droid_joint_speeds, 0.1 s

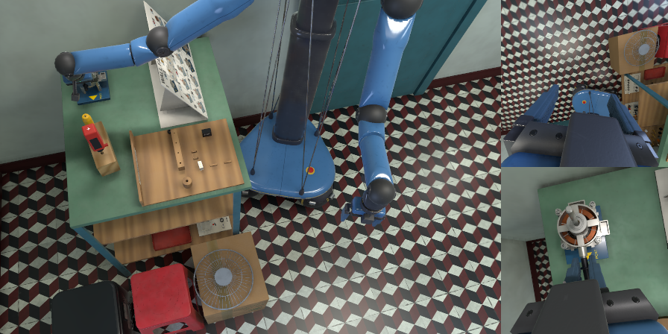R joints 70 51 38 -25 -87 88, 211 -835 123, -38 -17 -91, -40 92 0, 19. L joints 2 28 81 0 -109 -2, 594 231 120, 0 0 -100, 0 -100 0, 94. Torso joints 732. Base. Camera 1103 -108 1356, -46 -3 -89, -15 99 4

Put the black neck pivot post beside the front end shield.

[0.01, 0.01, -0.02, 0.00, 0.01, 0.00, 1.00, -0.01, -0.01, 0.02, 0.00, -0.01, 0.00, 0.00, 0.000, -0.001, 0.000, 0.01]
